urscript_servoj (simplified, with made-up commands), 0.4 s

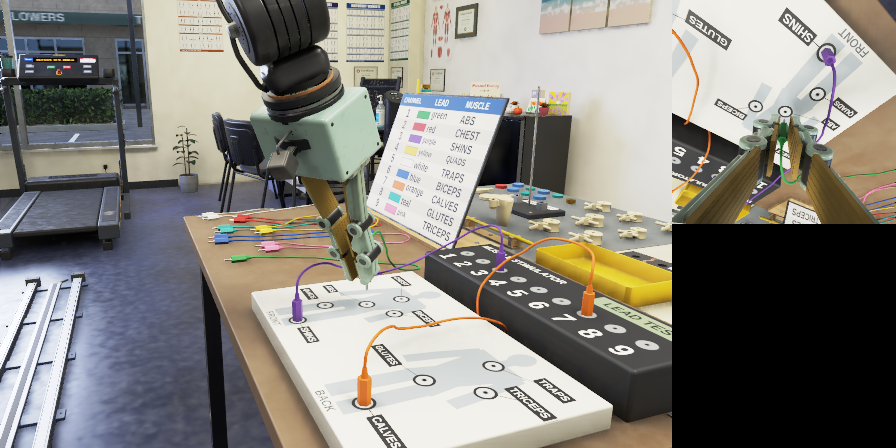R joints 43 50 103 53 31 -120, 728 -454 874, 36 22 -90, -51 86 1, 12. Torso joints 164. Base. Camera 454 -1122 1117, 33 91 -25, 94 -34 0
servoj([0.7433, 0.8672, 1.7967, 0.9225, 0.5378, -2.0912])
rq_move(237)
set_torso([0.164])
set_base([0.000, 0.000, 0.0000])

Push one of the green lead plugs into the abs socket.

servoj([0.7405, 0.8754, 1.7992, 0.9368, 0.5269, -2.1037])
rq_move(255)
set_base([0.000, 0.000, -0.0001])
